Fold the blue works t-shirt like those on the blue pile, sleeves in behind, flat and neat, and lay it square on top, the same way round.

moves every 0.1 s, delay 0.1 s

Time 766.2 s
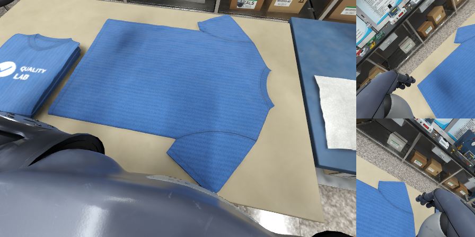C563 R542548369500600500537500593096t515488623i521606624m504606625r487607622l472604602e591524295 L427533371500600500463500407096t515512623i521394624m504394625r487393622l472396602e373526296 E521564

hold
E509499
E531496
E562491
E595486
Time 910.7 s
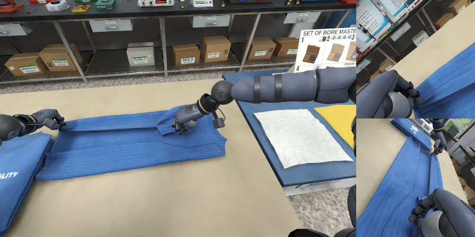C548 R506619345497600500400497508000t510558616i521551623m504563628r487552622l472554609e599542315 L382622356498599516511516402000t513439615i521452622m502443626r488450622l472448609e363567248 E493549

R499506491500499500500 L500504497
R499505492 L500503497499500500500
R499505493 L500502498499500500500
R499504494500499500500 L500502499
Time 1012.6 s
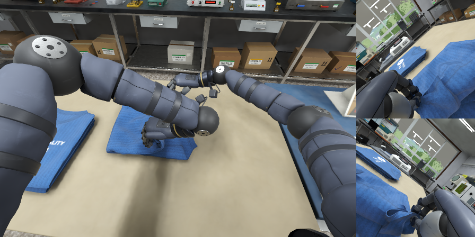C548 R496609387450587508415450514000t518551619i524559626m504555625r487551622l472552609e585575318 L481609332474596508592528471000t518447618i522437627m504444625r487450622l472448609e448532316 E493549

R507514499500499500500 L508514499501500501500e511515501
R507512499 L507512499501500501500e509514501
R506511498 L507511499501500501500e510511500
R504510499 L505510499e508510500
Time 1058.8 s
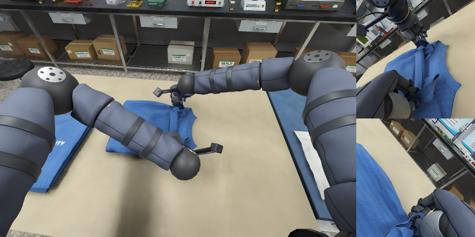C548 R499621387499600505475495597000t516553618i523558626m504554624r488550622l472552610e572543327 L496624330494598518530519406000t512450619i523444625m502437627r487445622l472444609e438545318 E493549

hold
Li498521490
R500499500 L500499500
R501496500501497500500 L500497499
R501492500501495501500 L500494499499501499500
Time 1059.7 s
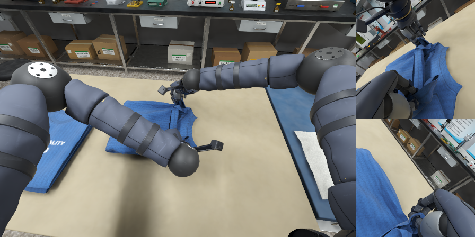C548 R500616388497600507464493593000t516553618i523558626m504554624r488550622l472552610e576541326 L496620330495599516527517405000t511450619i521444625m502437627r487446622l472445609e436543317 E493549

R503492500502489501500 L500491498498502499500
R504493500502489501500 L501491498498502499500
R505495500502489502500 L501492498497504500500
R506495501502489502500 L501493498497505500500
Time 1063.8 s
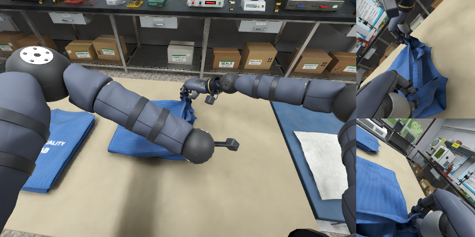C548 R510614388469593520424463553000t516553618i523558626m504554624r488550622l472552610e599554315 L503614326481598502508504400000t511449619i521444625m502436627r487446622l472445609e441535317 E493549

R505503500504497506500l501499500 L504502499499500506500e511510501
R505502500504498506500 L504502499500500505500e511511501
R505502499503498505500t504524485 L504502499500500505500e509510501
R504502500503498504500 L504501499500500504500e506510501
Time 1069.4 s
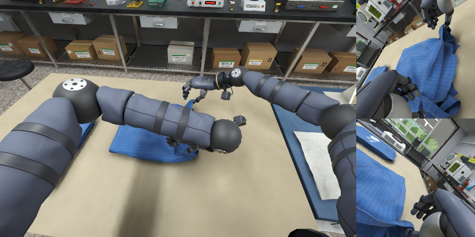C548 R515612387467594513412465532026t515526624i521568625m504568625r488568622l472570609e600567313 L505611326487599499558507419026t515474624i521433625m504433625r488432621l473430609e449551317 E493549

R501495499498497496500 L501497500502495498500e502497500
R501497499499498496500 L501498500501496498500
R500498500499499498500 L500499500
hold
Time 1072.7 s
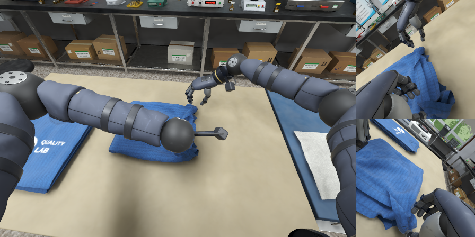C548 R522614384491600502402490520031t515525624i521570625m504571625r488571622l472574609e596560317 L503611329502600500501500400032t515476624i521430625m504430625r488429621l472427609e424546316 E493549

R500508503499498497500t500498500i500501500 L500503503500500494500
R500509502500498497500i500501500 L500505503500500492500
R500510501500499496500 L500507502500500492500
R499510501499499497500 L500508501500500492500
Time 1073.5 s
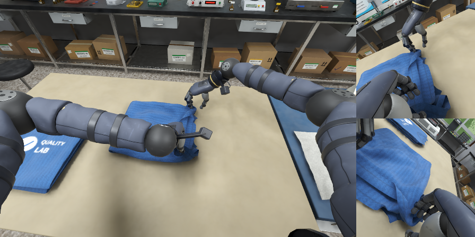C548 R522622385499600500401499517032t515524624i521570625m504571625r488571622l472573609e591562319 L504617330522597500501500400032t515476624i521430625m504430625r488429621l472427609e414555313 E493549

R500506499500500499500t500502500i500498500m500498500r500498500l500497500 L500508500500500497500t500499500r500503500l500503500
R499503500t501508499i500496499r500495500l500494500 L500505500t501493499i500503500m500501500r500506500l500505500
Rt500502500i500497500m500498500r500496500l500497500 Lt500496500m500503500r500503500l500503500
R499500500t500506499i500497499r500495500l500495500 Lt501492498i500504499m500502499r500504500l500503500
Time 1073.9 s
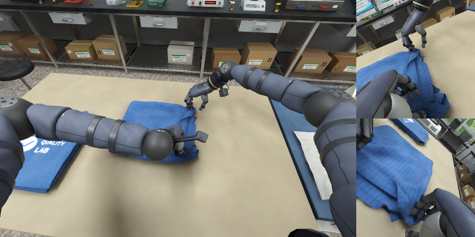C548 R522624385500600500401500516026t515528624i521568625m504569625r488568622l472570610e590563319 L504620331526597500501500400028t515473624i521431625m504430625r488433621l472431609e412558311 E493549

R499500500t501516496i500491498m500495499 Lt501482495i500509498m500505499r500503500l500503500
R499500500t500499500i500501500m500500501r500497500 L500499499t500501500i500501500m500501500
R499500500500500501500t501508498i500495499m500497499r500498500l501498500e500497501 L500499499501500500500t500493498i500504499m500502500r500502500l500503500
R499500500t499494503i500502502m500498501 L500500499t502483493i499510497m500506498r500502500l500503500
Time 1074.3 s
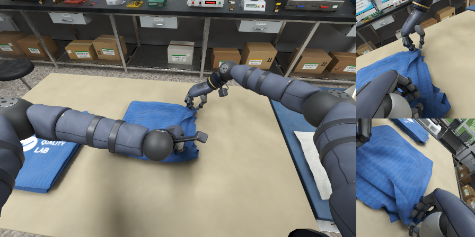C548 R521624385499600500401499516015t516535622i521564624m504567625r488564622l472566610e590563320 L504620330526597501501500400014t516464622i521436624m504434624r488436621l472434609e412558311 E493549

R499499500t499498502i500499501m500496500r500497500l500497500 L500500499501500500500t504466483i499519493m500511497r500502500
R499499500500500501500t499498502i500499501m500496501r500498500 L500500499501500500500i499517494m500510497r500502500l500502500
R499499500500500502500t500502500i500496500m500495500r500496500l500496500 L500500499501500500500t503480489i500515494m500507498r500503500l500503500
R499500500t500503500i500496500m500495500 L500500499501500500500i500517494m500505499r500504500l500504500
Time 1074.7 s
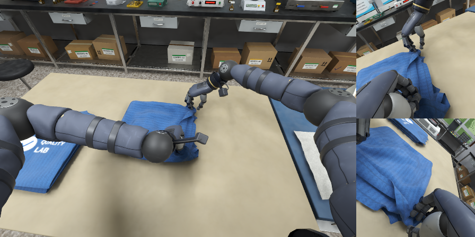C548 R521624385498600500401498516015t515532624i521563625m504562625r488561622l472563610e590562320 L504619330526597502501502400000t516447616i520442623m504443622r488438621l472437609e412559312 E493549

R499500500501500501500t501508498i500497499m500498499r500496500l500496500 L500500499502500500500t504483490i499518493r500504500
R499500500501500502500t502520493i499491497m500495498r500496500l500496500 L500500499502500500500t504482489i498519493m501505499r500504500l500504500
R500500500500500502500t500503500i500496500m500495500r500495500l500494500 L500500498502500500500t499512508i499500502m500499504r500505500l500505500
R500500500500500502500t499498502i500499501m500497501r500494500l500494500 L500500499502500500500m500499503r500505500l500505500
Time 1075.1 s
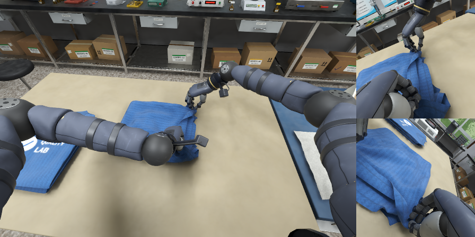C548 R520623385495600501402495517000t516545621i521556624m504557624r488557622l472558610e590563319 L504619330526597505501505400000t515447617i519442624m504446622r488443621l472441609e412559312 E493549

R499500500500500502500t499495503i500499501m500497501r500494500l500494500 L500500499502500500500t499510506i501503500m500501502r500505500l501506500
Rt500500501i500496500m500496500r500494500l500494500 Lt500502502i501506499m500504500r500505500l501506500
Rt500503500i500496500m500495500r500495500 Lt500497501i500506500m500505500r500505500l500506500
Rt500504500i500495500m500495500l501497499 Lm500505500r500505500l500504500
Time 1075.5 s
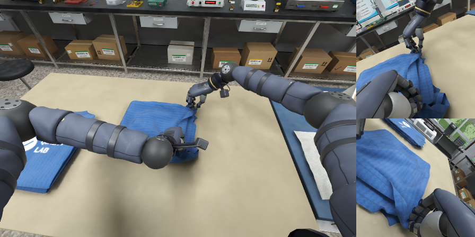C548 R520624385493600501402493517000t515540624i521554625m504553625r488549622l472551610e590564319 L503620330526596507501507400000t515457624i521445625m504447625r487449622l472448609e412560311 E493549

Ri500495500m500495500 Lt500496500i500506500m500505500
Rt500505500i500495499m500496500 Li500507498m500505500
Ri500494499 Lt502480493i499510496m500504497
Rt500506499 Lt504464483i498518492m501508495
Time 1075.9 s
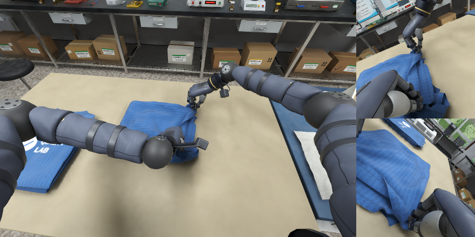C548 R520624385493600501402493517000t515541625i521551626m504548626r488547622l473549609e590564319 L504620330526596507501507400000t515458626i522448626m504451626r487453622l472451609e412560311 E493549

Rt501513495i499491497m500495498 Lt507453472i497524487m501511492
Rt503528487i498484493m501491495
Rt506541476i497477488m501488492 Lt507459474
Rt507542474i497476487m502488492 Lt506460475
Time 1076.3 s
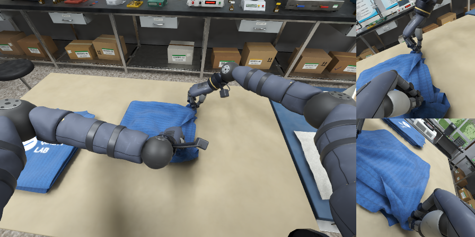C548 R520623385493600501402493517000t514544624i521550626m504547626r488547622l473549609e590564319 L504619330526596507501507400000t516451624i522446626m507450625r488453622l472451609e412560312 E493549

Ri498475487
Rt507538476
Rm502488493
hold
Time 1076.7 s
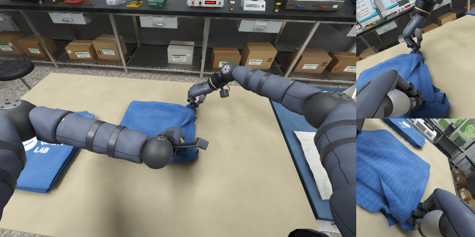C548 R520623385493600501402493517000t513548623i522550626m503547625r488547622l473549609e590564319 L504619330526596507501507400000t516451624i523446626m508450625r488453622l472451609e412560312 E493549

hold
hold
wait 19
R500502500
R500505500 L499501500
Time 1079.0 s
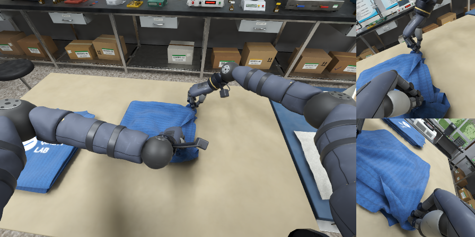C548 R520624385493600501402493517000t514548623i522551626m504547625r488547622l473549609e590564319 L504619330526596507501507400000t516451624i523446626m508450625r488453622l472451609e412560312 E493549

R500506500 L499502500
R500506500 L499502500
R501506500
R501505499 L499501500
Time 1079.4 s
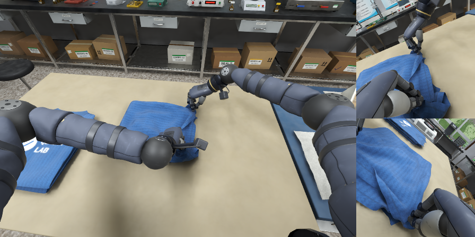C548 R520626385493600501402493516000t514548623i522551626m504547625r488547622l473549609e590565319 L503620330526596507501507400000t516451624i523446626m508450625r488453622l472451609e412560311 E493549

R500503499 L501502499500500501500
R500501500 L503501498500500502500
L505501498500500503500
L505501498500500503500
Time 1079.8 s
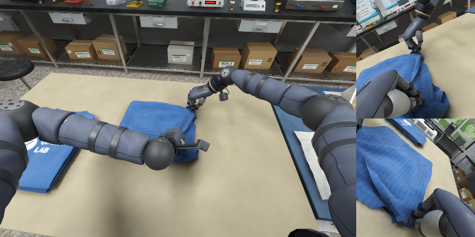C548 R520627385493600501402493517000t514548623i522551626m504547625r488547622l473549609e590566319 L504621329524597507501507400000t516451624i523446626m508450625r488453622l472451609e413560312 E493549

R500500500 L505501498500499503500
L506501497500500503500
R500500501 L506502497500500504500e513496505
L506502497500500504500
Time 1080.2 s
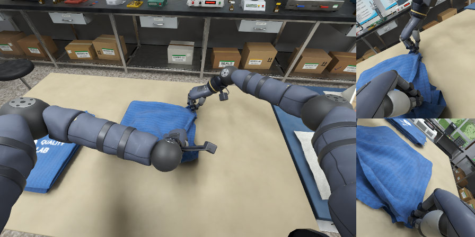C548 R520627385493600501402493517000t514548623i522551626m504547625r488547622l473549609e590566319 L506621328519598507501507400000t516451624i523446626m508450625r488453622l472451609e418560313 E493549

L506501497500499504500
R500501500 L506502497500499504500
L506502497500500503500
L506502497500500503500
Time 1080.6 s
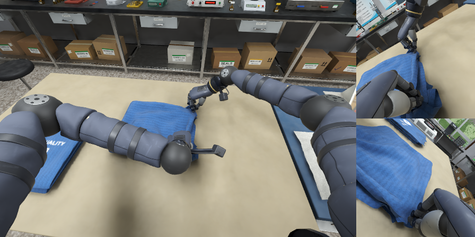C548 R520628385493600501402493517000t514548623i522551626m504547625r488547622l473549609e589566319 L509623327513599507501507400000t516451624i523446626m508450625r488453622l472451609e424560315 E493549

L507502497500500504500
R500500501 L507502497500500504500
L506503497500500503500
L506503497500500503500
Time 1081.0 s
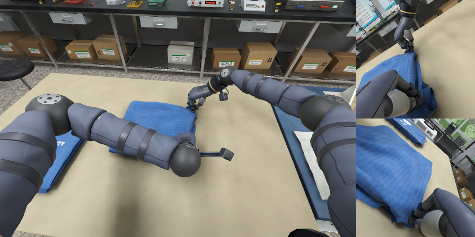C548 R520628386493600501402493517000t514548623i522551626m504547625r488547622l473549609e589566319 L511623326508599507501507400000t516451624i523446626m508450625r488453622l472451609e430560316 E493549

R500500500 L505502498500500503500
L505502498500499503500
L505502497499499503500
L505502497
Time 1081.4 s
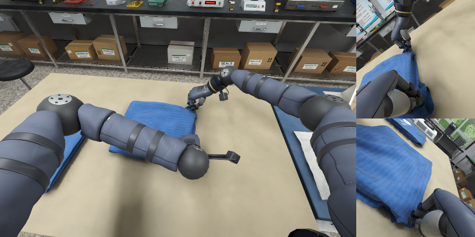C548 R521628386493600501402493517000t514548623i522551626m504547625r488547622l473549609e589566319 L513625324503600507501507400000t516451624i523446626m508450625r488453622l472451609e435561317 E493549

R500500501 L505501498500500502500
L503501499
R500500500 L502501499500500501500
L501501500500500501500
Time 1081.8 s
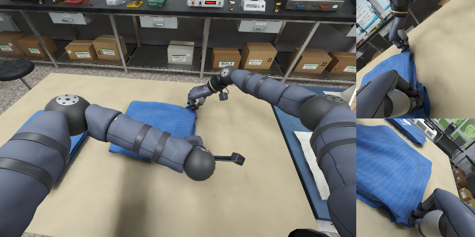C548 R521628386493600501402493517000t514548623i522551626m504547625r488547622l473549609e589566319 L515625324501600507501507400000t516451624i523446626m508450625r488453622l472451609e439561317 E493549

L500500500
hold
hold
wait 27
R500497500 L500497500
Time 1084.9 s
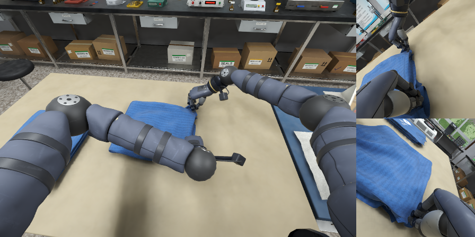C548 R521628386493600501402493517000t514548623i522551626m504547625r488547622l473549609e589566319 L515625324500600507501507400000t516451624i523446626m508450625r488453622l472451609e439561317 E493549

R500493500 L500495500e501494501
R501490500 L501493500
R501490499 L501492499
R500491499 L501492499
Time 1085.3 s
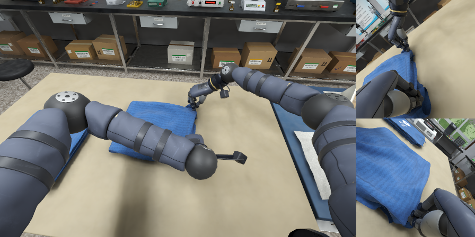C548 R521625386493600501402493517000t514548623i522551626m504547625r488547622l473549609e590565319 L515623324500600507501507400000t516451624i523446626m508450625r488453622l472451609e440559317 E493549

R500492500t507536477 L500494500i496526487
R501494500t505523486i498487494m501496496r499506500l498505501 L500495500t503474486i497516493m497505496r499494501l499494501
R501495500t502497499i500504499m500512500r499513501l498512501 L500496500500499500500t500503498i499498498m497493499r499485501l498485501
R501495500t501478502i500517500m499519500r499521500l499519501 L500496499500498500500t499523501i499486499m498484500r500478500l499479500
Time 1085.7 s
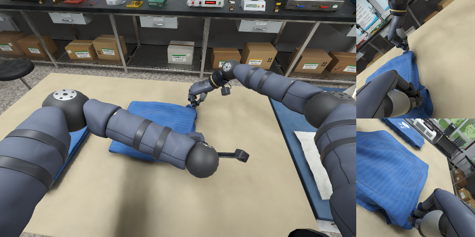C548 R521622386493600501402493517000t514548623i521552626m504548625r487550622l472551609e590563319 L515620323500600507501507400000t515450624i522445627m506449625r487451622l472449610e440558317 E493549

R501495500500500499500t500475502i501517501m499520501r500516500l501518500 L500496499499498500500t500525501i500486500r500481500
R502495500i500515500m500515501r501508499 L499495499499498500500t500522501i499487500m499485501r501489499l501492499
R502494499r501506499l501507499 L499495499499498500500l502495499
R502493499500500499500t501497500i499502499m501502500 L500495499499498500500t500504500
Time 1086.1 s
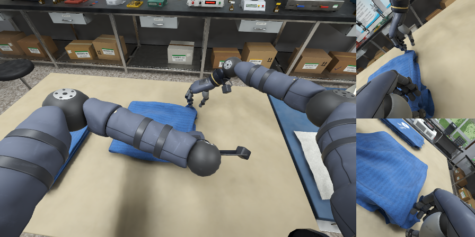C548 R522619386494600501402494517030t514525624i522569626m504569626r487567622l472571610e591562319 L515618323500600506504506400028t515474624i521431626m504432625r487430622l471430610e440558317 E493549

R501493500r500503500 L500494499500497500500m500499500
R502494500500500499500 L499494499500497500500l500499500
R502494500 L499495499499498500500
R501494500 L500495499499498500500
